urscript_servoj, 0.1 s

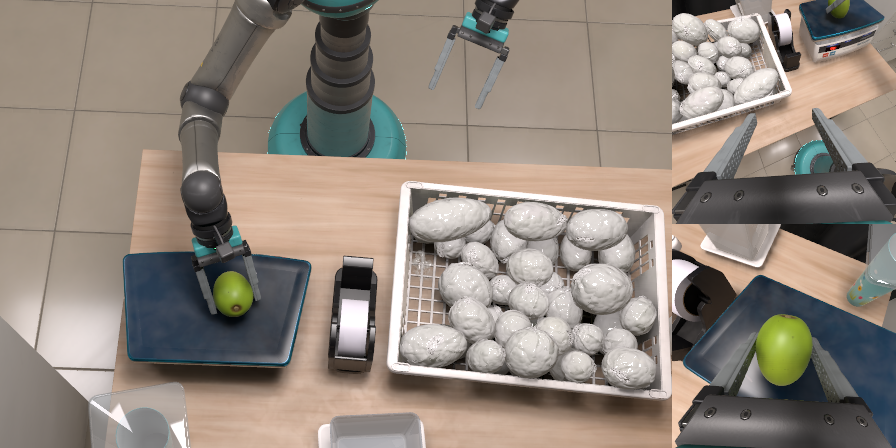R joints -10 35 51 104 40 -85 172, 313 -567 148, 53 -23 -81, -42 -91 -1, 70. L joints 54 40 -50 136 -109 77 20, 325 -31 274, 21 -64 -74, -90 -43 11, 80. Torso joints 263. Camera 791 -820 1709, -27 29 -92, 68 73 2
servoj([-0.1691, 0.6037, 0.8851, 1.8074, 0.7057, -1.4899, 2.9990]) # right
rq_move(33) # right
servoj([0.9354, 0.6920, -0.8756, 2.3657, -1.8941, 1.3504, 0.3514]) # left
rq_move(1) # left
set_torso([0.263])

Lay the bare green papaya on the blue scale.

servoj([-0.1601, 0.5961, 0.8856, 1.8069, 0.6905, -1.4935, 2.9924]) # right
rq_move(38) # right
servoj([0.9329, 0.6925, -0.8763, 2.3653, -1.8956, 1.3485, 0.3506]) # left
